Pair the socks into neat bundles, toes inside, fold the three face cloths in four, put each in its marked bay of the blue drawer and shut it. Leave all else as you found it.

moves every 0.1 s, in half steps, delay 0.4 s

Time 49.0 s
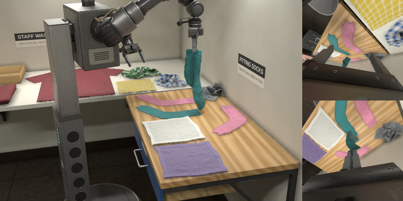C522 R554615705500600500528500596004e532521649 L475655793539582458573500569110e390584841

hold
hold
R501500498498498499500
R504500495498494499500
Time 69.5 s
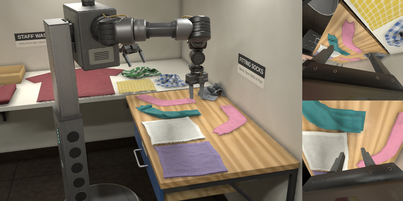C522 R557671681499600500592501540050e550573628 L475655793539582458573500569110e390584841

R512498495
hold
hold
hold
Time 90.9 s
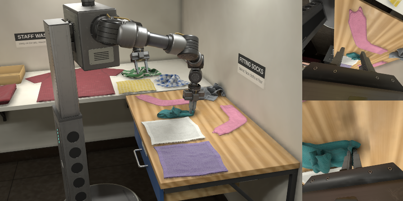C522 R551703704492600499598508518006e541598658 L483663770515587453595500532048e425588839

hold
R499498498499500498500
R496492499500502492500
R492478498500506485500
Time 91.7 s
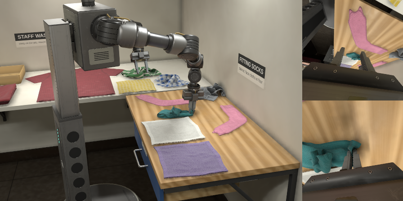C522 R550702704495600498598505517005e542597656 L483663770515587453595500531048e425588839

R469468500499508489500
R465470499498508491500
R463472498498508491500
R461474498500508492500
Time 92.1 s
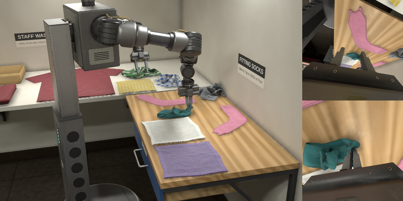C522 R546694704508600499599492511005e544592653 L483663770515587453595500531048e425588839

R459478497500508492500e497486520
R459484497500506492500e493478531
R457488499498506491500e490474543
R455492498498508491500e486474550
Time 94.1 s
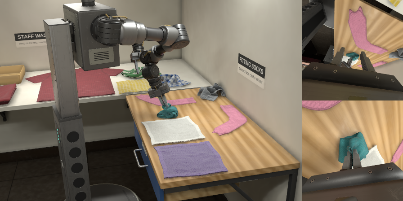C522 R516692702537593495592463486005e531590682 L483663770515587453595500531048e425588839

R479510502
R477506502501500502529
R472506503
R472504505500500500507
R467504506
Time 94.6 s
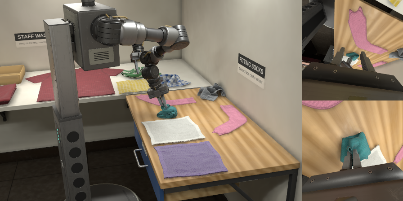C522 R513694703534594495593466486014e530592682 L483663770515587453595500531048e425588839

R465504505
R464502505
R465496505
R474484505e479478532
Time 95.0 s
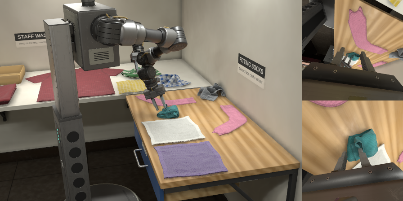C522 R507695703534594495593466486035e527594685 L483663770515587453595500532048e425588839

R485470502e485452533
R491442502
R492420498499498504505e505416514
R505414483500492515500e539408471
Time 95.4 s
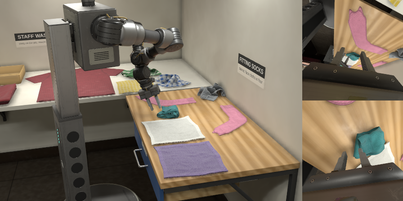C522 R501694704534594495593466486035e523594691 L483663770515587453595500531048e425588839

R518424464500488523508
R536440445501486525500
R547454434502486523500
R555468428500488521500
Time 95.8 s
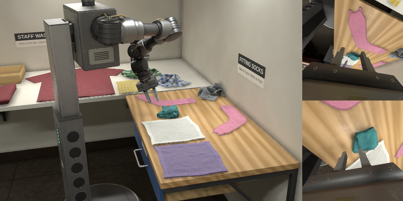C522 R499680704530595496594469488037e524578692 L483663770515587453595500531048e425587839

R556476426499490518504
R559482423500490516500
R560486425500492515500
R562490424501492513500
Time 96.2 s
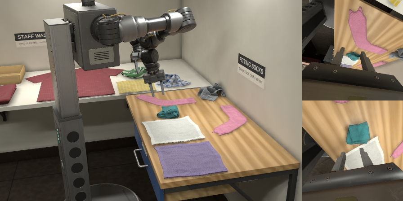C522 R508670692515599499599485497043e541568668 L483663770515587453595500531048e425588839

R561494428501494513500e510486366
R549496443502496509500
R530498465500496506503
R512500485
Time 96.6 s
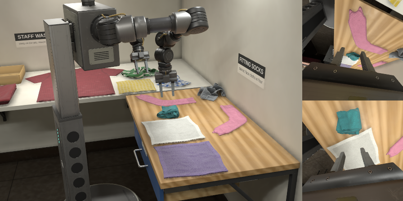C522 R520667676505600499600495504047e549565637 L483663770515587453595500532048e425587839

hold
hold
hold
hold
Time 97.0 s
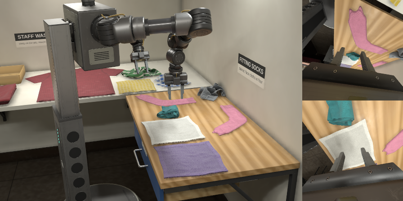C522 R527666668499600500600501506050e549564622 L483663770515587453595500532048e425587839

hold
hold
hold
B500500504
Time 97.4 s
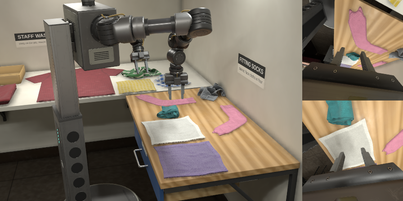C522 R527666668500600500600500506050e549564622 L483663770515587453595500532048e425587839

B500500516
B500500533
R499498504 L497500503 B500500549
B500500561
R498498506 B500500569
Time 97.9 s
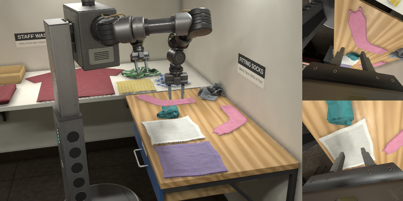C522 R527666669500600500600500507050e550564624 L483663770516587453595500532048e423587839

L497500501 B500500571
B500500569
B500500559
R501500498 B500500547
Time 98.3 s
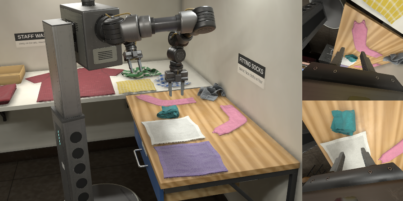C522 R528666686500600500598500522050e558563648 L469663780522587456589500546048e396587838

B500500533
B500500516
R502500497 L504500498
hold
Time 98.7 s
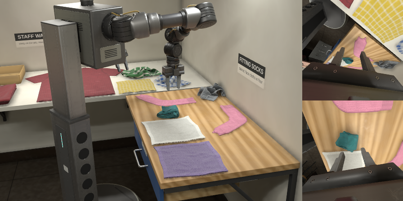C522 R525666708500600500592500540050e561563674 L448663789530587461579500562048e368587833

R502500497
hold
hold
R506502492500498500500
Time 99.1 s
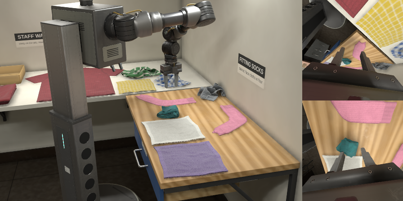C522 R524666713500600500590500544050e561563678 L444663790532587462576500565048e364588831

R519506479500496500497
R536512457500494500500
R551516441500492500500
R558518431500492500500
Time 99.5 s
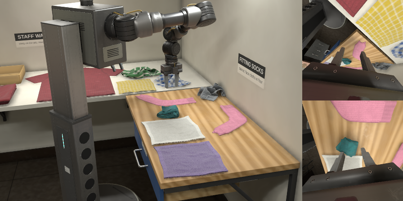C522 R524666712500600500590500544050e562564677 L444663790532587462576500565048e364588832

R558518434500490500500e516528394
R558520431500490500500
R560520432500490500500
R560520432500490500497
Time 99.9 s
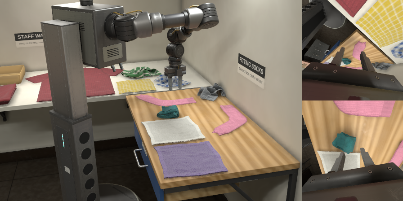C522 R532669703500600500588500548047e565566662 L444663790532587462576500565048e364588832

R558518434500490500500e494516407
R557518433500490500500e486526406 Le500500500
R560518432501490498500e482526413
R561518431500490497500
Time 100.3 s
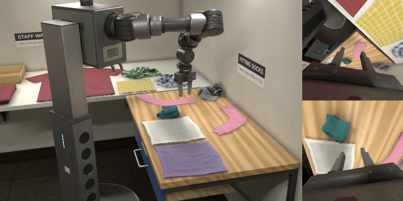C522 R544673690499600500584501554047e566570641 L444663790532587462576500565048e364588832

R558518434498490499500
R558518434500490500500
R558520434500490500497
R557518433500490500500
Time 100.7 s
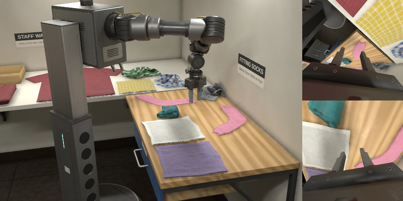C522 R556677676500600500580500560044e563574623 L444663790532587462576500565048e364588831

R557518433500490500500
R560518432501490498500
R556518437501492498500
R542514452498494499500
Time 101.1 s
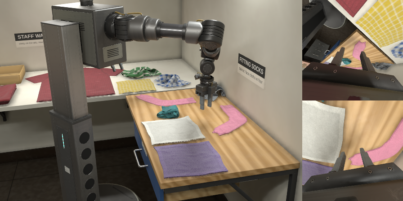C522 R568680662499600500576501565041e560576612 L444663790532587462576500565048e364588831

R526508470498496499500
R513502487
R504500495
hold
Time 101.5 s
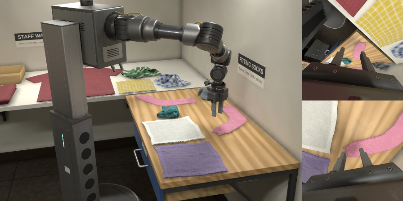C522 R579684649500600500571500570041e557577606 L444663790532587462576500565048e364588832

R500500500
hold
R500504500
R500510500
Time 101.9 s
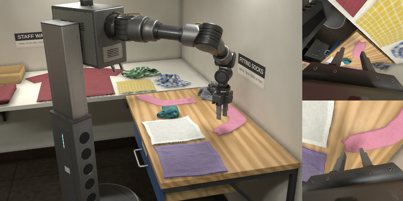C522 R582685646500600500571500571041e556577606 L444663790532587462576500565048e364588832

R497522500e506502512
R497536500
R499546502
R498550499500502500500
R498550499
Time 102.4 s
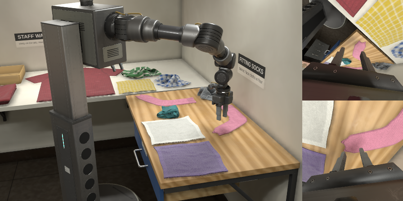C522 R581687646500600500571500571041e557577607 L444663790532587462576500565048e364588832

R498550499
R498544499
R500530500
R500516500
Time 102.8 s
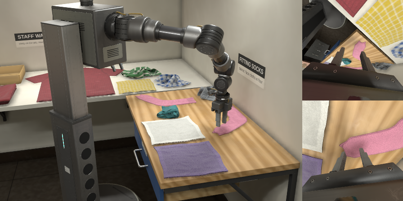C522 R581697646500600500571500570041e559581612 L444663790532587462576500565048e364588832

hold
hold
hold
hold
